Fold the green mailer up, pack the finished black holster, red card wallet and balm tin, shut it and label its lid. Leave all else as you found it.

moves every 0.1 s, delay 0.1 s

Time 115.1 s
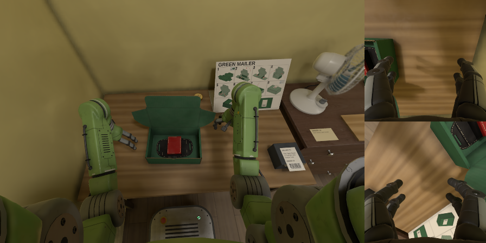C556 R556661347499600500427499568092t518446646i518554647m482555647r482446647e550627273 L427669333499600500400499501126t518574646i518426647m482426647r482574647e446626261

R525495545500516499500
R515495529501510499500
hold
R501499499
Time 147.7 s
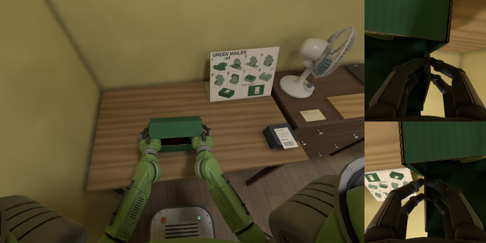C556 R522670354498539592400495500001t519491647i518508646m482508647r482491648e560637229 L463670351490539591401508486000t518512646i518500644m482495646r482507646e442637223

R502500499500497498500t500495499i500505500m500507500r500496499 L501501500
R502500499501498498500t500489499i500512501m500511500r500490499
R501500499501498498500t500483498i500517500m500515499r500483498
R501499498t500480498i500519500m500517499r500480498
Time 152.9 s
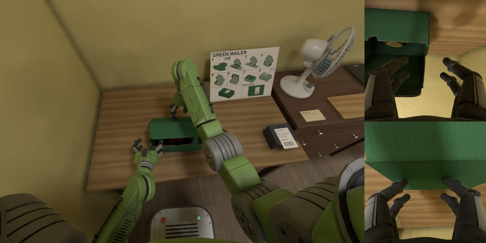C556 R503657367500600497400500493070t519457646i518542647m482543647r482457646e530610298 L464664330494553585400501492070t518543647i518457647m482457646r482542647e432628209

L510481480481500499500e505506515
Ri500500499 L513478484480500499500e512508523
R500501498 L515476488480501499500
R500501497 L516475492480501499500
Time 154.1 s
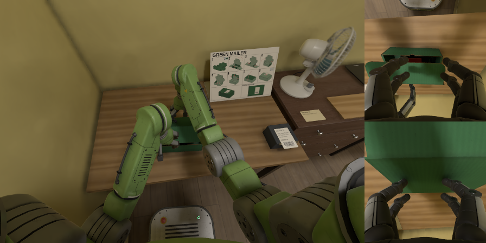C556 R503659364499600498400499494070t519457646i518542646m482543647r482457646e531613295 L482647325498599517400500494070t518543647i518457647m482457646r482543647e453619251

R500500497
hold
hold
hold
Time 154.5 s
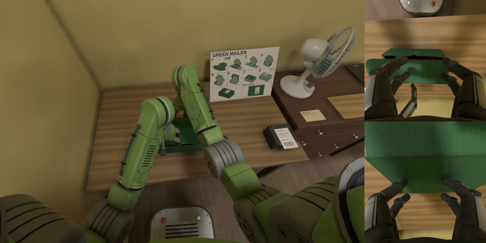C556 R503660363499600498400499494070t519457646i518543647m482543647r482457646e531613294 L483648326499599514400500494070t518543647i518457647m482457646r482543647e455618253

hold
R502500498 L501508499e499502498
R503500496 L502517498
R503501496 L502521498501501500500
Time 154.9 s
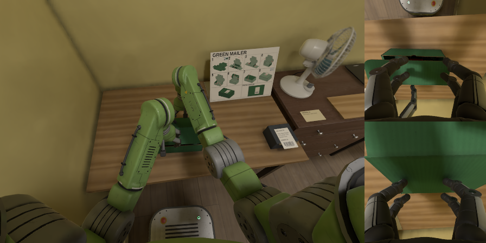C556 R503660363499600498400499494071t519457646i518544647m482543647r482457646e531613294 L483650326499599514400499494070t518543647i518457647m482457646r482543647e454618253

R502501496 L501520500
R502502497500500499500 L500520503502500500500
R501501497i500498500 L500520505502500500500
R500501498 L500519508504500500500
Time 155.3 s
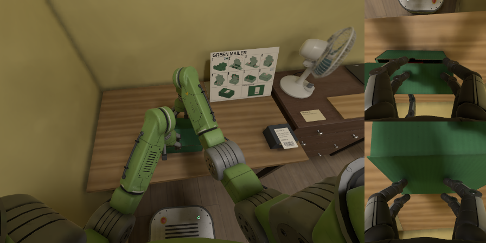C556 R504660362500600498400500494073t519457646i518545647m482543647r482457646e532614293 L483659327499599516400499494070t518543647i518457647m482457646r482543647e454623251

R500502498501500500500i500497500 L500519510506500500500
R501502497i500497500 L499518511508500500500
R501503496i500499500 L499517510510500500500
R500506495 L500517506509500500500
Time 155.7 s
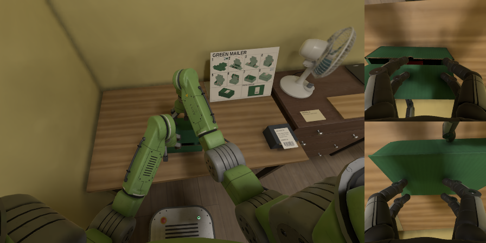C556 R504661361500600499400500494070t519457646i518543647m482543647r482457646e532615292 L483667332498597525400500494070t518543647i518457647m482457646r482543647e453629250

R500509493501500500500 L500519502507500500500
R501511493 L500520498505500500500
R501512493 L500518494m500499501
R501511494 L500510487
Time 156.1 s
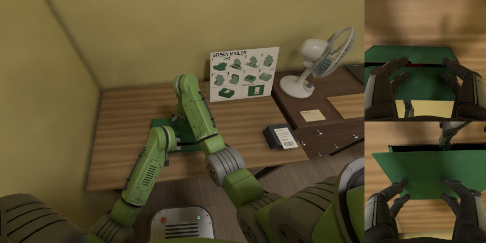C556 R504665359500600500400500494070t519457646i518543647m482543647r482457646e533618290 L483675332498594534400500494070t518543647i518457647m482457646r482543647e451633245

R500511495 L499500481
R500514494 L493487482
R501517494 L485477484
R501520495i500501500 L478469489
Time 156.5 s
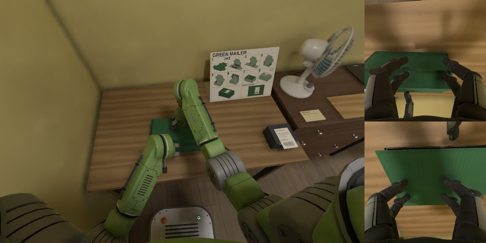C556 R504670357499600500400499494070t519457646i518542646m482543647r482457646e533620288 L481673326498594534400500494070t518543647i518457647m482456647r482543647e447633239

R500522496 L476466494
R500519497 L481474497
R500515498 L487484499500500501500
R501510498 L493492499
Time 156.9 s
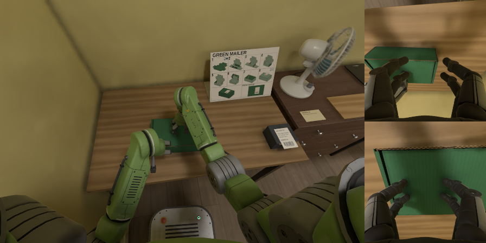C556 R504677357500600500400500494070t519457646i518543646m482542646r482457646e534624286 L472662324499594534400501494070t518543647i518457647m482456647r482543647e447630235

hold
hold
Rm500501501r500501501
hold
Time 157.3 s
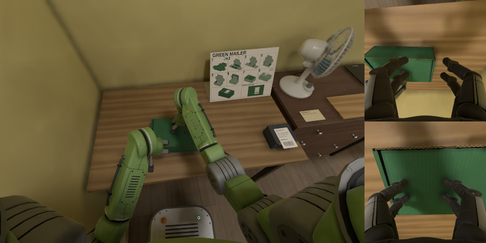C556 R504678357499600502400499494070t519457646i518543646m482542646r482457646e534624286 L471660324498594534400500494070t518543647i518457647m482456647r482543647e447629235

Rr500501502
Ri500500501 L500500502
Rm500502502
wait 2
R501501498t500506500i500494500m500495500r500506500 Lt500494500i500505500m500505500r500494500
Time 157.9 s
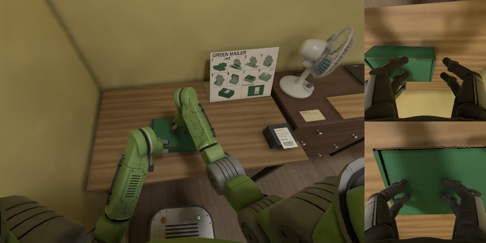C556 R504677357499600502400500494070t519457646i518543647m482542647r482457646e534624286 L471660324498594534400500494070t518543647i518457647m482456647r482543647e447629236

R501491499t500511500i500489500m500489500r500511500 Lt500489500i500511500m500511500r500489500
R501475500t500512500i500488500r500512500 Lt500488500i500512500m500512500r500488500
R500462500500500500500t500512500i500488500m500488500r500512500 Lt500488500i500512500m500512500r500488500
R500473498t500512500i500487500m500488500r500512500 Lt500489500i500511500m500512500r500489500
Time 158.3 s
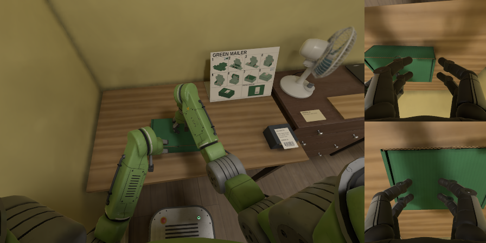C556 R504671356500600500400500494049t519468647i518533647m482533647r482467647e534623285 L471660324498594534400500494049t518532647i518467647m482466647r482533647e447629234

R500489497t500512500i500487500m500488500r500512500 Lt500492498i500511497m500511497r500489497
Rt500512500i500487500m500487500r500512500 Lt500498500i500502500m500502500r500498500
R500500500t500503499i500494498m500494498r500505498 Lt500497499i500504499m500505499r500496499
Rt500512496i500482493m500482494r500517494 Lt500489497i500515496m500516496r500485496
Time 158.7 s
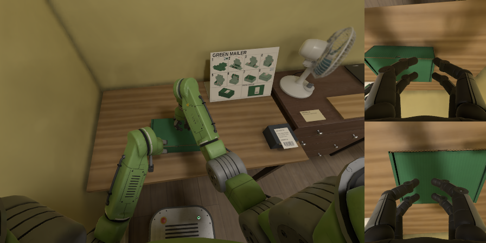C556 R504666356500600500400500494020t519483647i518518647m482519647r482481647e533620287 L471660324498594534400500494031t518524646i518477646m482476646r482523646e447629235

Rt500503500i500497500m500496500r500504500 Lt500499501i500501501m500501501r500499501
Rt500507498i500491497m500491497r500509497 Lt500503501m500497501
Rt500497502i500505503m500504503r500495503 L501499497
Rr500497502
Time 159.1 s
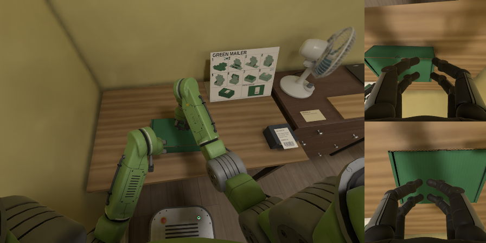C556 R504666356500600500400500494005t519489645i518509644m482510644r482490644e533620286 L471660324498594534400500494026t518522646i518479646m482479646r482521646e447629235

hold
L500500500
Rm500501500
B500498497
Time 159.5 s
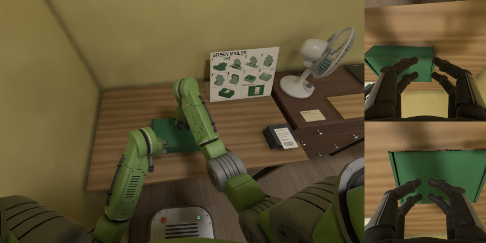C556 R504666356500600500400500494012t519486646i518514646m482514647r482486646e533620287 L471660324498594534400500494030t518523646i518478647m482477646r482522647e447629235

B500491488
B500481475
B500471461
B500462449
